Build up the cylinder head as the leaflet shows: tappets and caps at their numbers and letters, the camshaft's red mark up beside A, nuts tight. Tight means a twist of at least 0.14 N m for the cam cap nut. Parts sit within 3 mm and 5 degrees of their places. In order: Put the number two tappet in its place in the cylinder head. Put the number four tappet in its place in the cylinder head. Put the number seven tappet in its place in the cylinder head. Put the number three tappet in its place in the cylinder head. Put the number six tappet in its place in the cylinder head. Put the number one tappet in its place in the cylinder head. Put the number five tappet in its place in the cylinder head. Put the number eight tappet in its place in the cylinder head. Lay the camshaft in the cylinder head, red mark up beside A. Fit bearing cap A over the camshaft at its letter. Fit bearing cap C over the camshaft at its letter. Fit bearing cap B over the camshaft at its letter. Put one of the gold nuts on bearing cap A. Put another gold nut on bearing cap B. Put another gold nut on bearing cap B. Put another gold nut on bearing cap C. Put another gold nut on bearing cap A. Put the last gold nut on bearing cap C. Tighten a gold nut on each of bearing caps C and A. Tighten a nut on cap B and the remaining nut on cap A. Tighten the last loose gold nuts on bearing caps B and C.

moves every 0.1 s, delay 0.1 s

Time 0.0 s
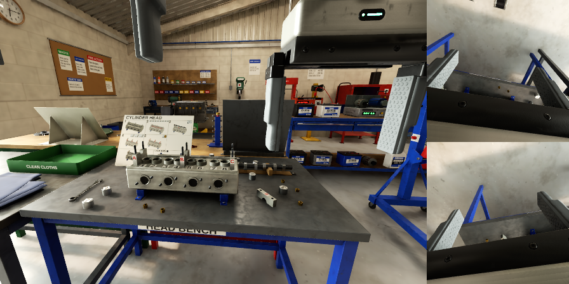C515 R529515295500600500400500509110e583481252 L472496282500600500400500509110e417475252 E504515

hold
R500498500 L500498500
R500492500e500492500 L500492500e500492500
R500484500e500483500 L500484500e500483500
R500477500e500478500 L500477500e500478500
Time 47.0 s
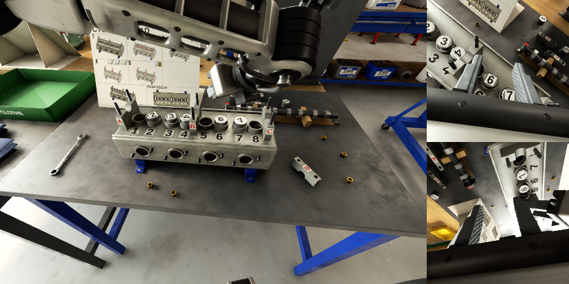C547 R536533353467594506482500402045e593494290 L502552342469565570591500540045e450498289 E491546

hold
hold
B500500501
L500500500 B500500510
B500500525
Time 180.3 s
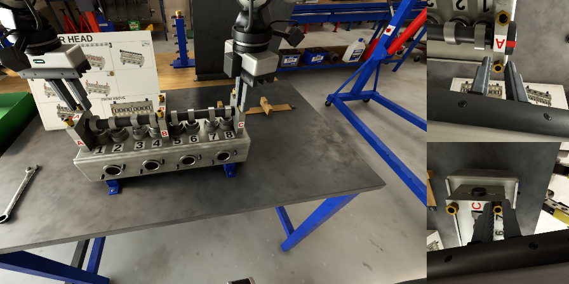C547 R514561336500600501542500409013e577497301 L420562336500600500402500482021e388514271 E491546

L500500500500452500500e501494499
L500500500500452500500
L500499500500456500479
L500500500500472500500
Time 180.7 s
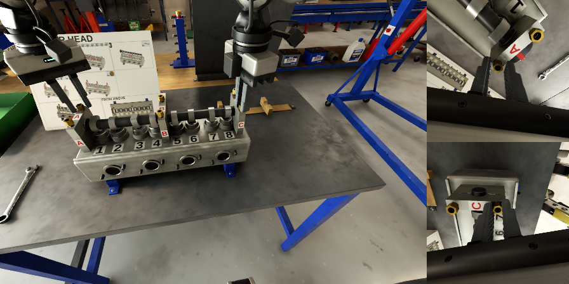C547 R514562336500600501542500409013e577497302 L420562336500600500435500424014e388513271 E491546

hold
hold
L500500500500503500500
L500500500500514500500
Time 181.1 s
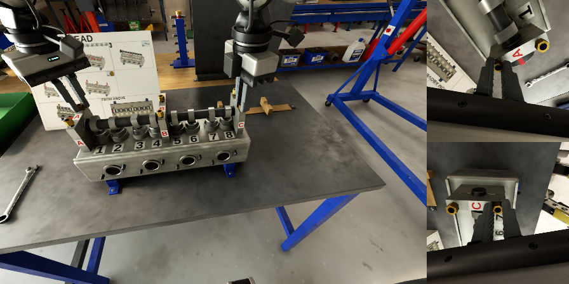C547 R514562336500600501542500409013e577497302 L420562336500600500442500418012e388512271 E491546

L500500500500527500500
L500500500500534500500
L500500500500533500500
L500500500499521500500
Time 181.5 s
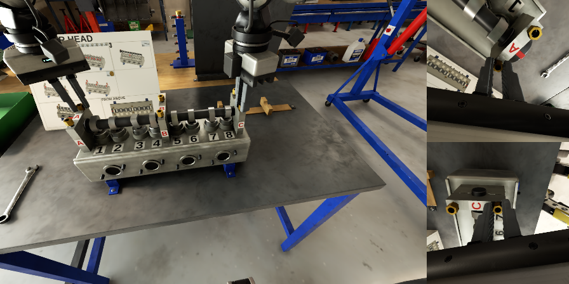C547 R514562336500600501542500409013e577497301 L420562336500600500417500444014e388513271 E491546

hold
L500500500500502500500
hold
R500500500500500500515 L500500499500500500515
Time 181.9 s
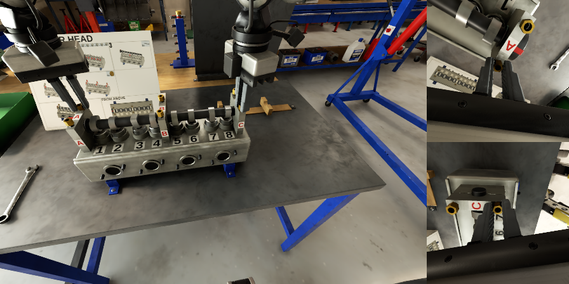C547 R514562336500600501542500409013e577497301 L420562336500600500411500455013e388514271 E491546

L500500500500500500500
L500500500
hold
R500499500 L500499500500499500500
R499490500500497500500 L500491500500495500500
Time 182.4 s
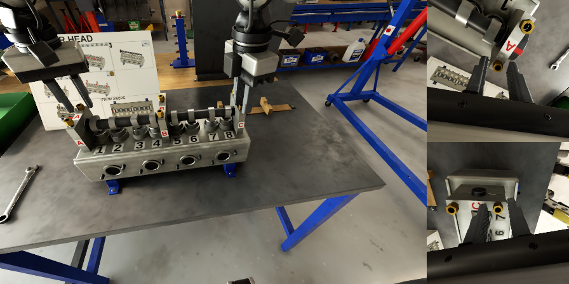C547 R514562336500600501542500409028e577497301 L420562336500600500411500455028e388514271 E491546

R498481501500491500500 L500482500500489500500
R493476501500478500500 L500478499500476500500e504486499
R487476502500466500500 L500479499500462500500
R481481503500458500500 L500481499500455500500
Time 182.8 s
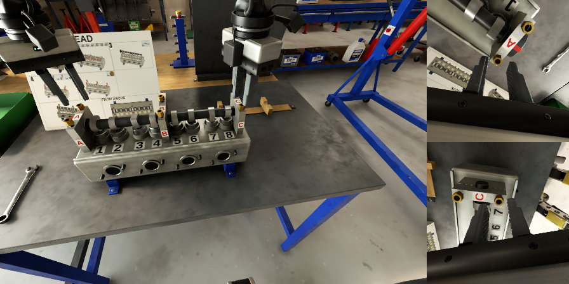C547 R513555336500600501555500417028e576495301 L420556336500600500421500439028e389511271 E491546

R478487504500455500497 L500483498500454500500
R478492504500454500500 L501485498500454500500
R478495503500453500500 L501486498500454500497
R479498503500453500500e481504506 L501487497500454500500e503488496
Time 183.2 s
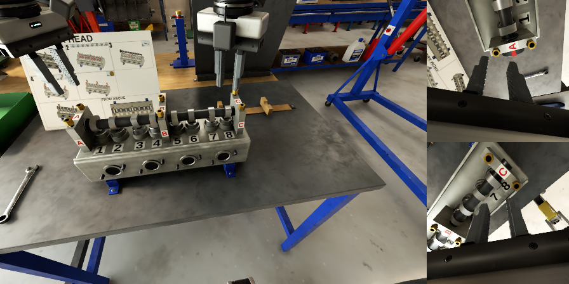C547 R503548338500600500597500475025e566497305 L420547335500600500484500401028e390506271 E491546

R480499503500453500500 L500487496500454500500
R480499503500453500500 L500488496500453500500
R481499503500453501500 L501489496500453500500
R481499503500453501500 L501490494500454500500
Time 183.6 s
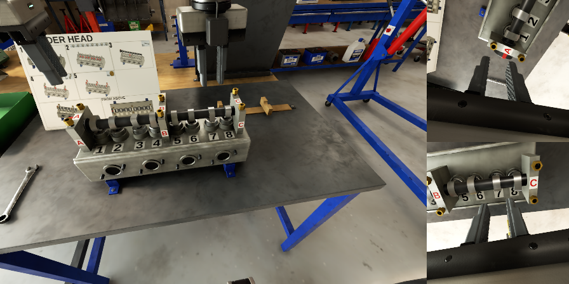C547 R495547339500600500594500534025e560499307 L420542333500600500542500409025e391502269 E491546

R481499503501453501500 L501490493500454500500
R481499503501453500500 L501492492500454500500e500490492
R481499503500453500500 L501494491500454500500e499489491
R481499503500453500500 L502496490500454500500
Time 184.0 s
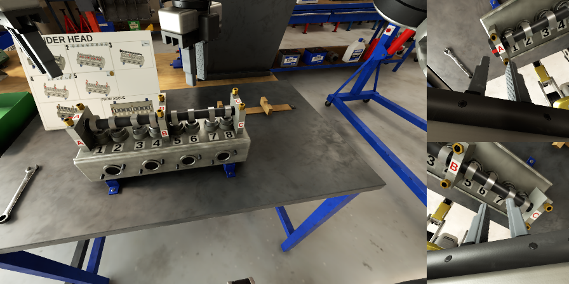C547 R486547340499600500543500590025e550503309 L421538330500600500593500463025e391497266 E491546

R480499503500452500500 L502498489500454500500
R480500504500452500500 L502500489500454500500
R479501504500453500500 L502502489500454500500
R478503504501454501500 L502505491500454500500e498494491
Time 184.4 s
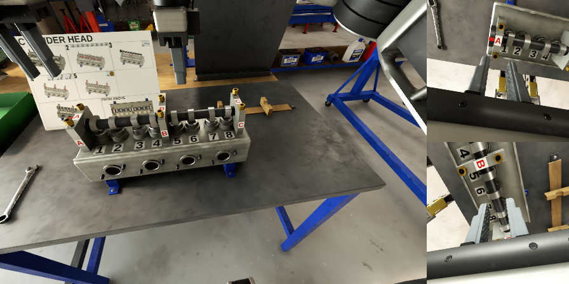C547 R479547341500600499483501599025e542505310 L421537326500600500598500521025e390496263 E491546

R477505503500454501500 L501508492500454500500e498494492
R478510503500455500500 L501510493500454500500e498496493
R480516503500458500500 L501511494500453500500e498497494
R486521502501467500500 L501512496500453500500e499498496
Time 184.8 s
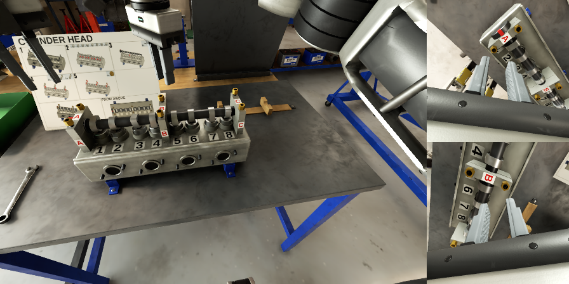C547 R469550343500600499421501561025e529510308 L422541322500600500556500583025e388493259 E491546

R493520502501477500500 L501513497500454500500e500497496
R498513501500487500500 L500514497500454499500e500497497
L500515498500454499500e500497497
L500516498500454500500
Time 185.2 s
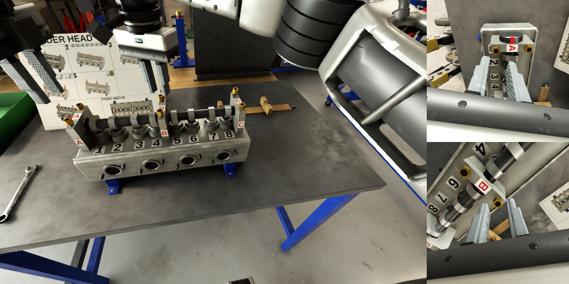C547 R466556344500600499406501535025e527513308 L422547321500600500491500600025e388492257 E491546

L501518498500456500500
R500500500 L500519499500462500500
L500518500500471500500
L500512500500484500500
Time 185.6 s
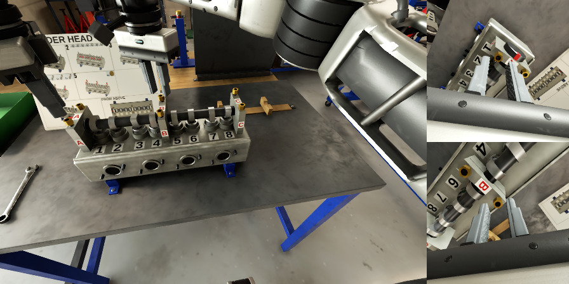C547 R466556344500600499406501535025e527513308 L422554320500600500437500578025e388492257 E491546

L500505500500494500500
hold
hold
R500504500 L500503500
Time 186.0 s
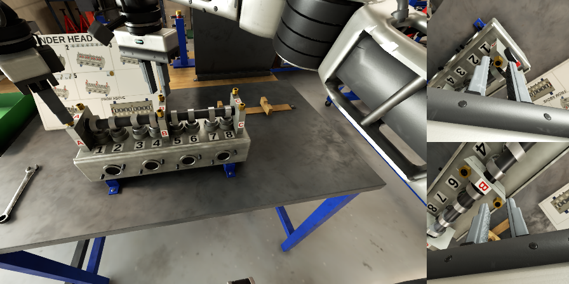C547 R466556344500600499406501535025e527513308 L422557320500600500430500571025e388492257 E491546

R500508500501500500500 L500507500
R500509500 L500508500
R500506500 L500506500499500499500
R500504499 L500504500
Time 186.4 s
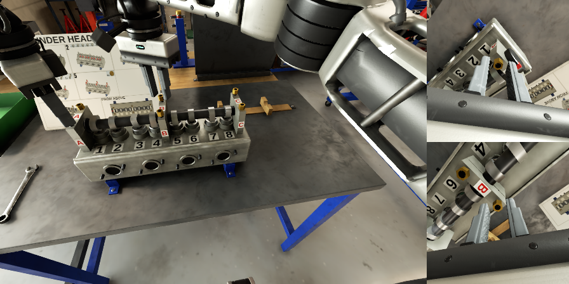C547 R466559344500600500406500535025e528514309 L422559320500600500430500571025e388493258 E491546

R500502500500500501474 L500502500500500500475
R500501500
R500500500500500500500
hold
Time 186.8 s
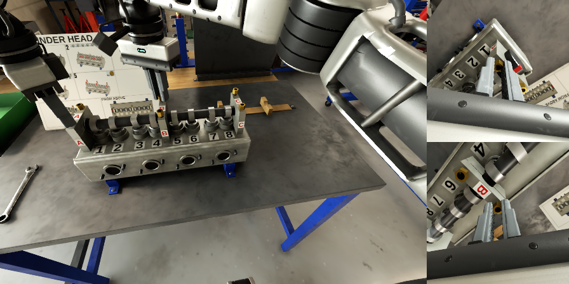C547 R466560343500600500406500535012e529514309 L422560320500600500430500571012e388493258 E491546

R500500500500504500500 L500500500500504500500
R500500500500521500500 L500500500500524500500
R500500500500540500500 L500500500500547500500
R500500500500551500500 L500500500500558500500e492516503
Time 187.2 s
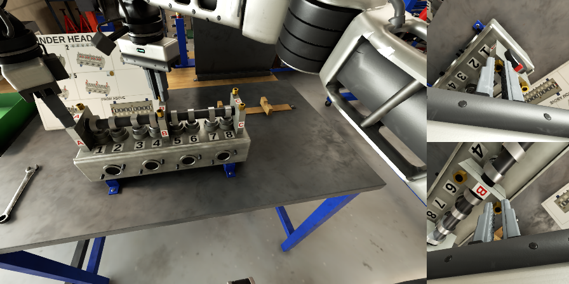C547 R466560343500600500416500554012e529514309 L422560320500600500449500586012e387495258 E491546

R500500500500553500500 L500500500500559500500
R500500500500552500500 L500500500500559500500
R500500500500552500500 L500500500500560500500
R500500500500553499500e499494497 L500500500500560500500
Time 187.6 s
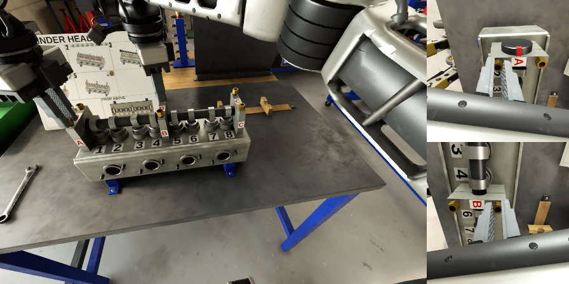C547 R466560343500600500476500597012e529513309 L422560320500600500532500595012e384501260 E491546

R500500500500553499500 L500500500500560500500
R500500500500553500500 L500500500500560500500e498505501
R500500500500552500500 L500500500500559500500
R500500500500552500500 L500500500500559500500
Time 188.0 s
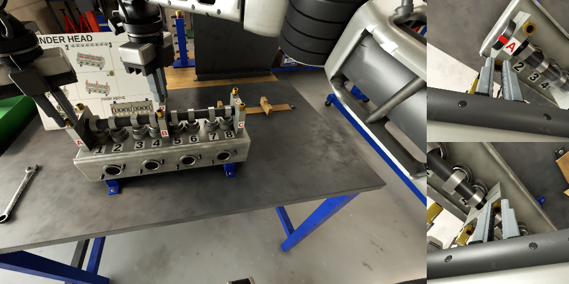C547 R466560343500600500551500586012e528511308 L422560320500600500593500536012e383504260 E491546

R500500500500553500500 L500500500500560500500
R500500500500553500500 L500500500500560500500e499504501
R500500500500553499500 L500500500500560500500
R500500500500552500500 L500500500500560500500
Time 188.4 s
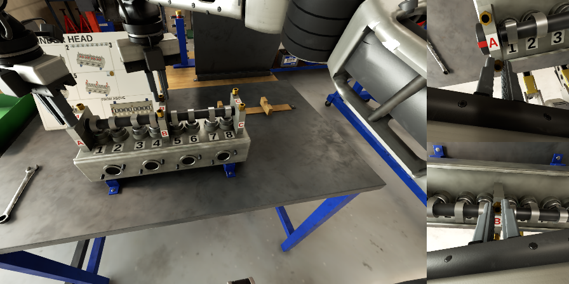C547 R466560343500600500597500526012e528510308 L422560320500600500587500451012e382507260 E491546

R500500500500552500500 L500500500500560500500
R500500500500553500500 L500500500500560500500e499504501
R500500500500553500500 L500500500500560500500
R500500500500553500500 L500500500500559500500e500500500
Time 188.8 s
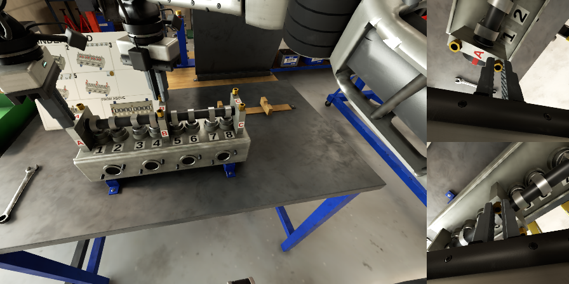C547 R466560343500600500587500451012e528508307 L422560320500600500518500402012e382509261 E491546

R500500500500552500500 L500500500500559500500
R500500500499552500500 L500500500500560500500
R500500500499553500500 L500500500500560500500e499505501
R500500500500553500500 L500500500500560500500
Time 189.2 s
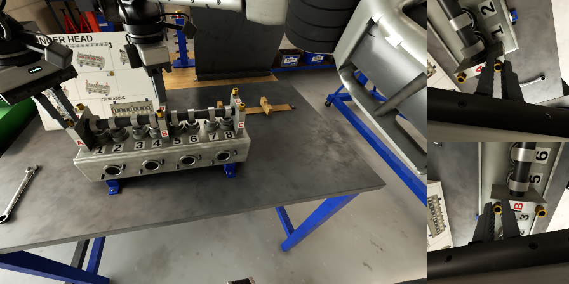C547 R466560343500600500529500404012e528507307 L422560320500600500436500423012e381511261 E491546

R500500500500549500500 L500500500500556500500
R500500500500531500500 L500500500500536500500e500501500
R500500500500512500500
hold
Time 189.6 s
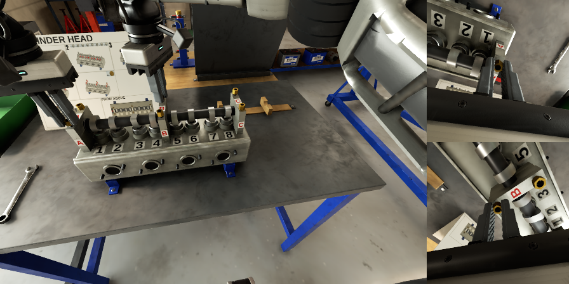C547 R466560343500600500474500403012e528505306 L422560320500600500403500475012e381512261 E491546

hold
R500500500500500500510 L500500500500500500510
R500500500500500500509 L500500500500500500509
hold
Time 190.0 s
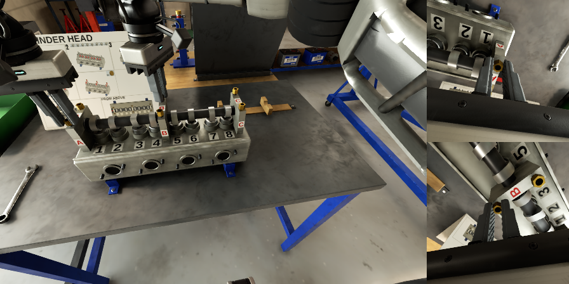C547 R466560343500600500472500404022e528505306 L422560320500600500403500477022e381511261 E491546

hold
R500500500500496500500 L500500500500496500500
R500500500500475500500 L500500500500476500500
R500501500500453500500 L500500500500454500500
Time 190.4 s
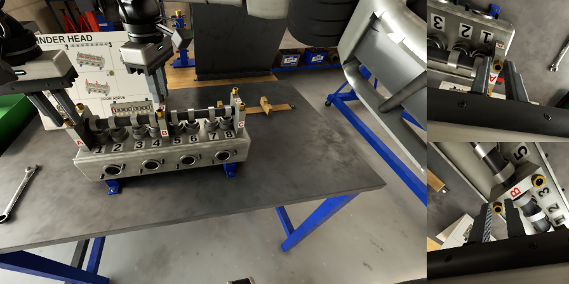C547 R466560343500600500478500402021e528506306 L422560320500600500404500471021e381511261 E491546

R501501500500443500500 L500500500500443500500e501494499
R500500500500441500500 L500500500500441500500
R500500500500441500500 L501500500500440500500
R500500500500440500500 L500500500500440500500e502494499
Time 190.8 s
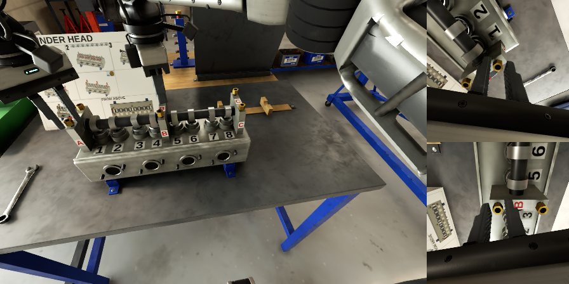C547 R466561343500600500548500412021e528508307 L422560321500600500446500416021e381510261 E491546

R500500500500440500500 L500500500500440500500
R500500500500441500500 L500499500500440500500
R500500500500441500500 L500500500500441500500e501494498
R500500500500440500500 L500500500501441500500
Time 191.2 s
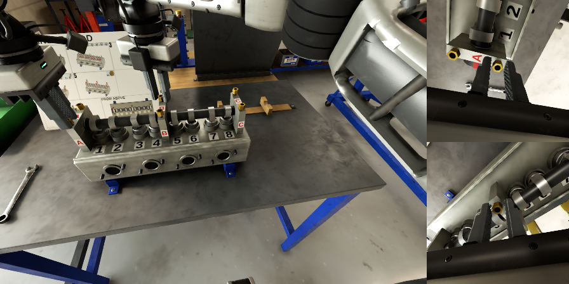C547 R466560343500600500598500480021e528510308 L422560320500600500531500405021e382507261 E491546

R500500500500440500500 L500500500501440500500
R500500500500440500500 L500500500500440500500e502493499
R500500500500441500500 L500500500500441500500
R500500500500441501500 L500500500500441500500
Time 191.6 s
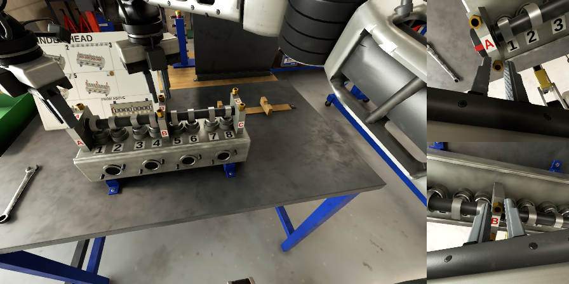C547 R466561343501600500578500562021e528511308 L422560320500600500593500463021e383505260 E491546

R500500500500440501500 L500500500500440500500e503493499
R500500500500440500500 L500500500500440500500
R500500500500440500500 L500500500500440500500
R499500500500441500500 L500500500500441500500e504491499
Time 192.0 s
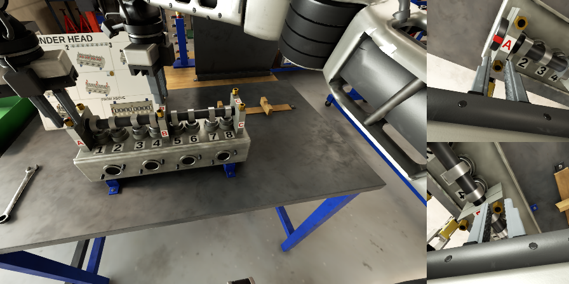C547 R466560343500600500503500600021e529513309 L422560320500600500588500547021e384502260 E491546

R500500500500441500500 L500500500500441500500
R500500500500440500500 L500499500500440500500
R500500500500440500500 L500500500500440500500
R500500500500441500500 L500500500500441500500e501498500
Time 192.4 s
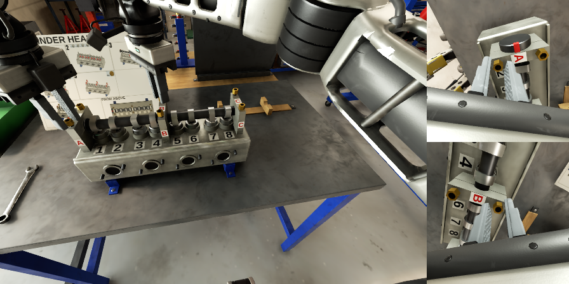C547 R466560343500600500425500566021e529514309 L422560320500600500521500598021e385499259 E491546

R500500500500441500500 L500500500500441500500
R500500500500444500479 L500500500500444500479
R500500500500464500500 L500500500500464500500
hold
